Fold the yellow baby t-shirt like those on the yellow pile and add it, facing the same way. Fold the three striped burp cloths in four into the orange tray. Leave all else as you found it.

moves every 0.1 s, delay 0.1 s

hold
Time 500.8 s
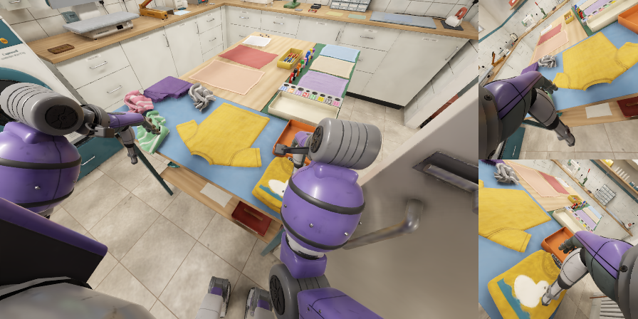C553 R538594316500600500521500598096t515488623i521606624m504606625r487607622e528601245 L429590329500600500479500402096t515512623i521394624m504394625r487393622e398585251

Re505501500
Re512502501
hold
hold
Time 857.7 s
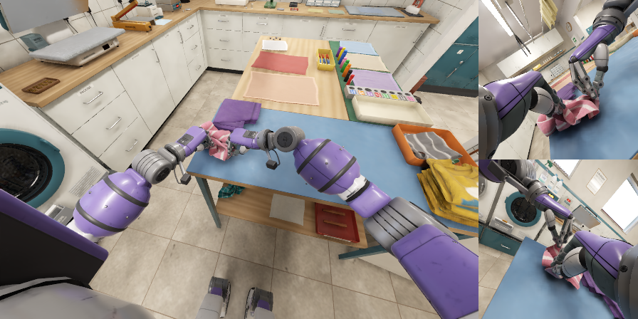C553 R493613341463591517418460541000t515543624i523550626m504550626r487547622e577581268 L473609347530581551459559431000t512457625i522452625m501450627r487453622e405592245

R510481498500504502500 L500483500
R511480498500505502500 L501482499498500500500
R513480498500505502500 L502482499498500501500
R513479498500504502500 L502481500
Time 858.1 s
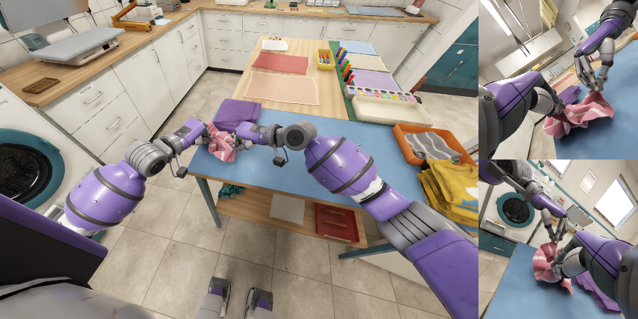C553 R497605340462590520423457547000t515543624i523550626m504550626r487547622e583580266 L473601347529582549458557430000t512457625i522452625m501450627r487453622e403590248

R513480498500504502500 L502480501499500501500
R513478498501505502500 L502480501
R514478498500505502500 L503479501498500501500
R515478498500505502500 L504480501
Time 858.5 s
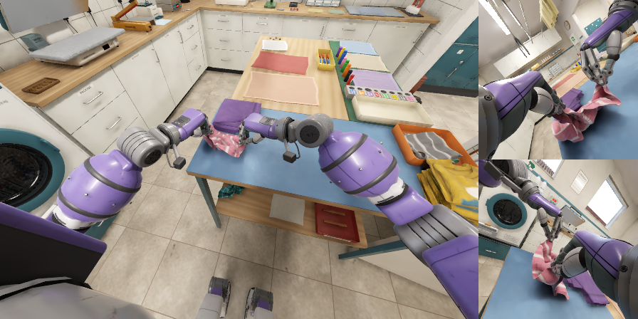C553 R504595339461589523428455552000t515543624i523550626m504550626r487547622e589578263 L474592347528584547457555428000t512457625i522452625m501450627r487453622e402588254

R516478499500505502500 L504479501499501501500
R516479499500504502500 L504480501
R517478500500504502500e514489496 L505478502499500501500
R516479500500505502500 L506480502498500501500
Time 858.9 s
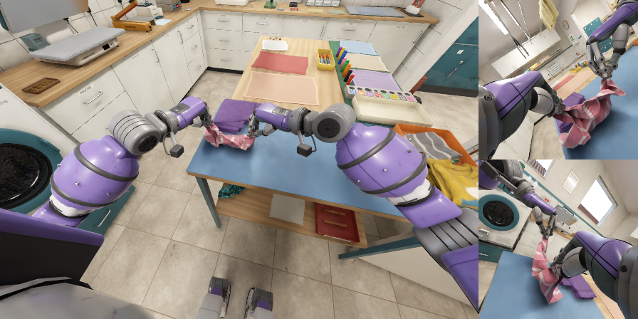C553 R510586339460588526432453556000t515543624i523550626m504550626r487547622e593576261 L475584347527584546456554428000t512457625i522452625m501450627r487453622e402586259

R512485500 L505486501
hold
L500499500
hold
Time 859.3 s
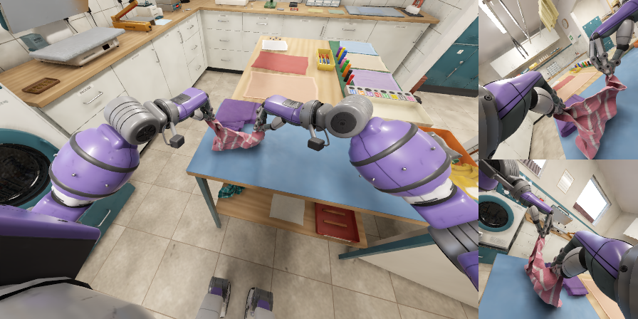C553 R514581339460587527435452559000t515543624i523550626m504550626r487547622e597573260 L477579348527585545455552427000t512457625i522452625m501450627r487453622e403585264

hold
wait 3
R503495500500502501500 L501495501
R507489501500504501500 L503490502499500501500
R511485501500505502500 L505487502
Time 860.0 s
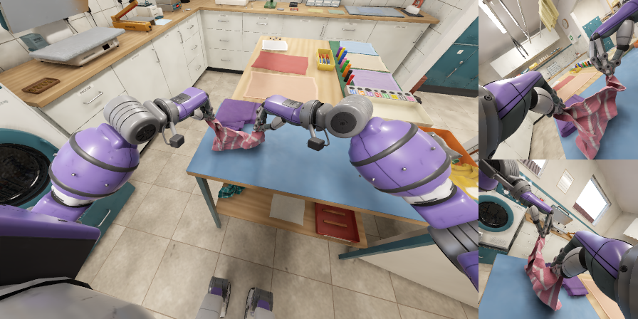C553 R514581339460587527436452559000t515543624i523550626m504550626r487547622e597572260 L477578348527585545455552427000t512457625i522452625m501450627r487453622e403585265

R512484501500505502500 L506485502498500501500
R514483501500505502500 L507484503
R516482502500505502500 L508483503
R517482502500505502500 L509483504499501501500
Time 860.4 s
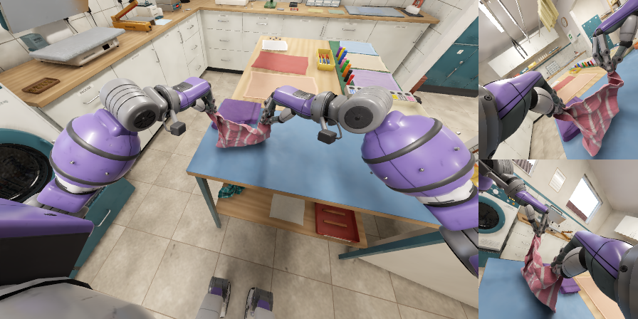C553 R520573340459586531442450564000t515543624i523550626m504550625r487547622e601570258 L480572349526587543455550426000t512457625i522452625m501450627r487453622e406582274

R518481502500505501500 L511482504498501501500
R520482503501505501500 L512483506
R522483504501505502500 L514484506499500501500
R522484504500504502500 L515485506499500501500
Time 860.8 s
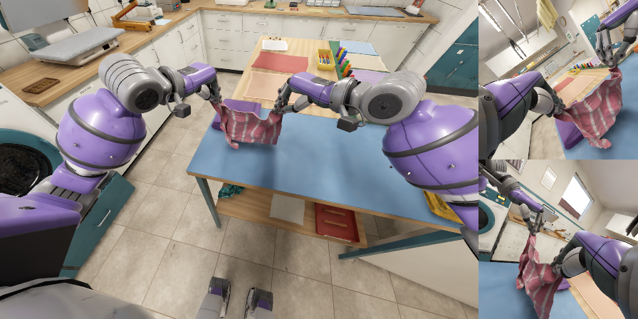C553 R527566341460585534448448568000t515543624i523550626m504550625r487547622e604567256 L484565351525588541454548426000t512457625i522452625m501450627r487453622e410580281

R524484505500504502500 L516485507499500501500
R523487506500505502500 L517488507
R523489506500505502500 L517489507499500500500
R523490506500505502500 L517490507498500501500
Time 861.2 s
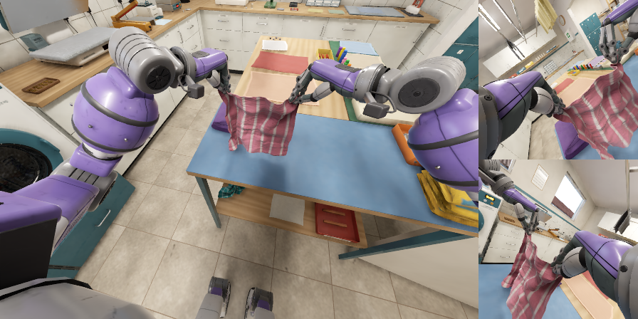C553 R538559344460584537455447571000t515543624i523550626m504550625r487547622e608563253 L491559354524589539453546425000t512456625i522452625m501450627r487453622e419577292

R523492505500505502500 L516492507
R522494506500505502500 L516494507499501501500
R520495505500505501500 L514495507
R517496505501505501500 L513496506499500500500
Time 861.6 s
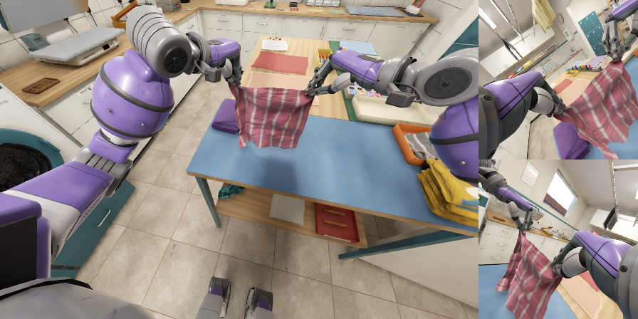C553 R547556346460583540461446574000t515543624i523550626m504550625r487547622e610561251 L498556357523590537452544424000t512456625i522452625m501449627r487453622e426574298

R514497504501504502500 L511497505499500501500
R509499502500503501500 L507499502499500501500
hold
hold
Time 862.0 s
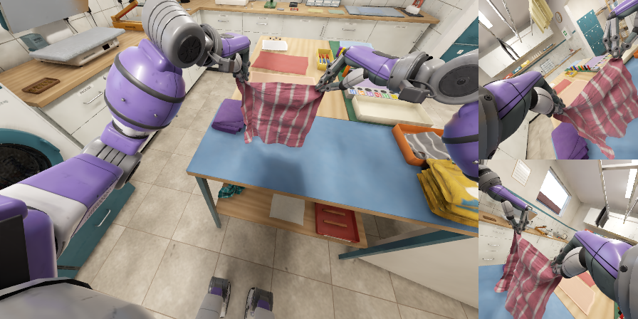C553 R552555348461582542466444576000t515543624i523550626m504550625r487547622e611561250 L502555359522591536451542424000t512456625i522452625m501449627r487453622e429573300

R499500500 L499499500
hold
hold
hold
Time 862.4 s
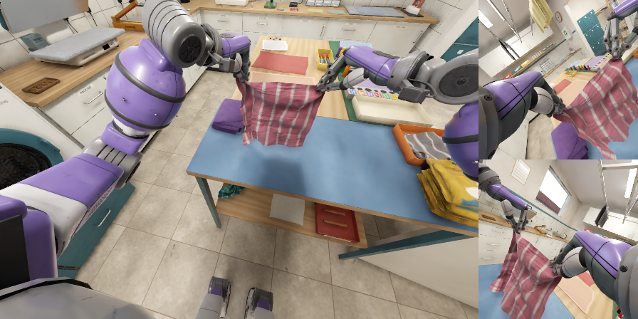C553 R552555348461582542466445576000t515543624i523550626m504550625r487547622e611561250 L502555359522591536451542424000t512456625i522452625m501449627r487453622e430572300

hold
hold
hold
hold
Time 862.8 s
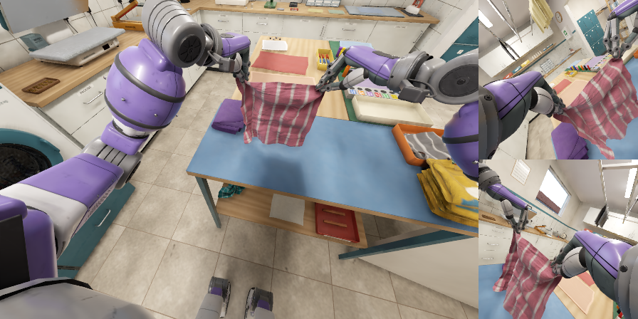C553 R552555348461582542466445576000t515543624i523550626m504550625r487547622e611561250 L502555359522591536451542424000t512456625i522452625m501449627r487453622e429572300

hold
hold
hold
hold
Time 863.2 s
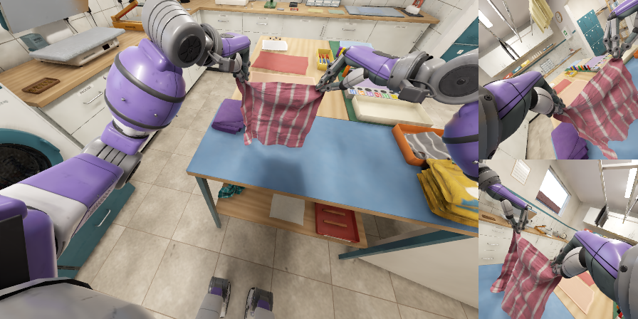C553 R552555348461582542466445576000t515543624i523550626m504550625r487547622e611561250 L502555359522591536451542424000t512456625i522452625m501449627r487453622e429572300

hold
hold
hold
hold
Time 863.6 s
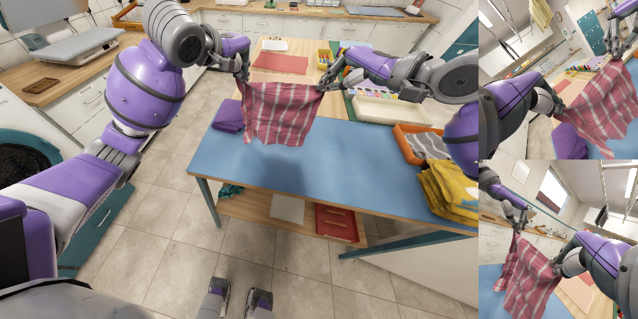C553 R552555348461582542466445576000t515543624i523550626m504550625r487547622e611561250 L502555359522591536451542424000t512456625i522452625m501449627r487453622e429572300

hold
hold
hold
hold
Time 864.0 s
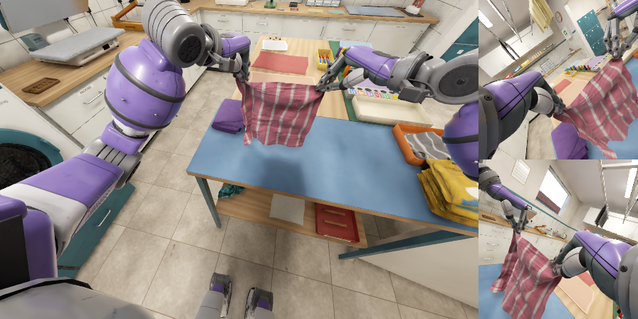C553 R552555348461582542466445576000t515543624i523550626m504550625r487547622e611561250 L502555359522591536451542424000t512456625i522452625m501449627r487453622e429572300

B502497500
B504492500
B507487500
B509483500
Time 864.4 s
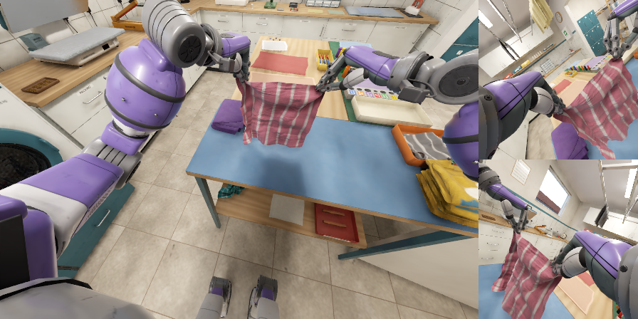C553 R553555348461582542466445576000t515543624i523550626m504550625r487547622e612561250 L502554359523591536451542424000t512456625i522452625m501449627r487453622e431573300

B512479499
B514475499
B516471499
B517468500
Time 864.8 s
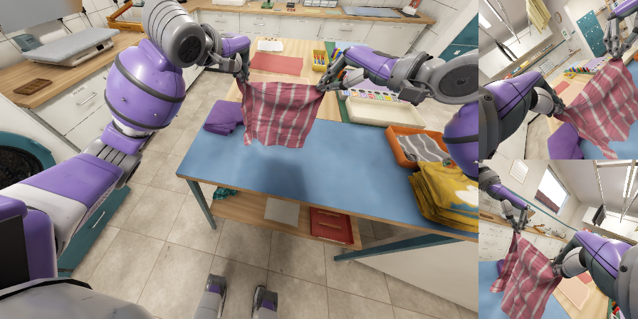C553 R552555348461582542466445576000t515543624i523550626m504550625r487547622e611561250 L502554359523591536451542424000t512456625i522452625m501449627r487453622e430573300

B519466500
B520465500
B521463499
B521462499
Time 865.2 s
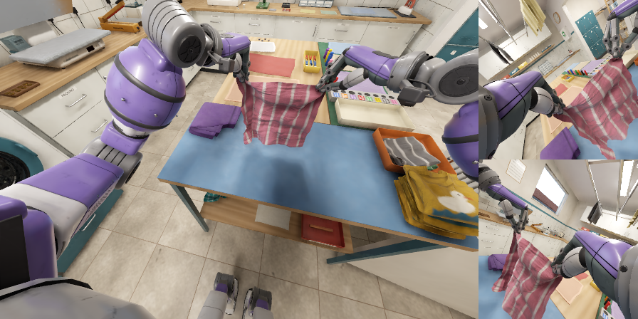C553 R552555348461582542466445576000t515543624i523550626m504550625r487547622e611561250 L502555359522591536451542424000t512456625i522452625m501449627r487453622e430573300

B521461499
B520462499
B520464499
B520465500
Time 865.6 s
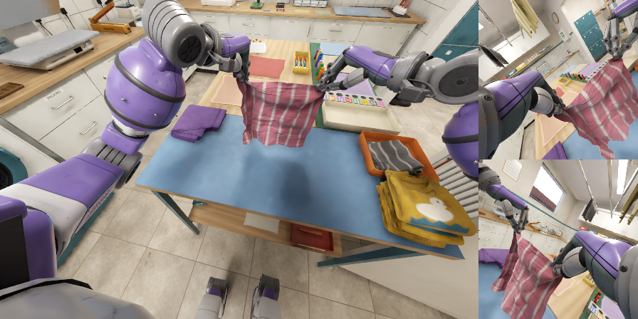C553 R552555348461582542466445576000t515543624i523550626m504550625r487547622e613561250 L502555359522591536451542424000t512456625i522452625m501449627r487453622e431572301

B519467500
B517469500
B515473499
B513476499
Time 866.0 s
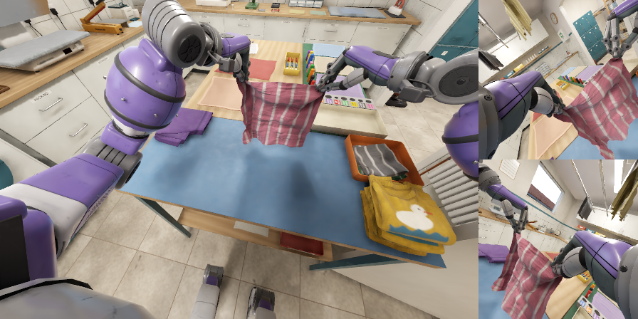C553 R552555348461582542466445576000t515543624i523550626m504550625r487547622e612561250 L502555359522591536451542423000t512456625i522452625m501449627r487453622e431572300

B510480499
B508485500
B506490500
B504494500
